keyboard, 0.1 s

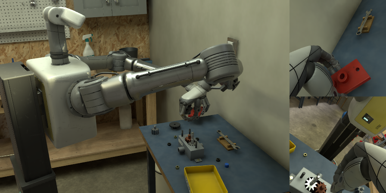R 171 546 1076, -5 100 -1, -96 -5 -26, 0, tips 19 45 122, 20 56 123, 7 47 78, -11 44 69. L 254 634 1360, 0 100 0, -91 0 40, 51, tips 13 -16 134, 26 -83 135, 7 -83 135, -11 -46 60. Base. Camera 692, -1 37 93, 100 4 0

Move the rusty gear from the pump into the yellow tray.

R> f2 thumb -1 -4 2 index -1 3 2 L> x15 thumb 0 0 1
